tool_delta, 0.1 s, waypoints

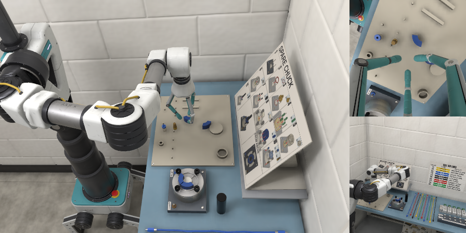R -46 983 826, 1 100 -1, 100 -1 -6, 32, tips 0 -23 199, 20 11 199, -20 11 200. Base. Camera 1073, -7 76 64, 100 9 0

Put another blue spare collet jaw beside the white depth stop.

R542501516501501487500t500500500i500500500m500501499 B500500500
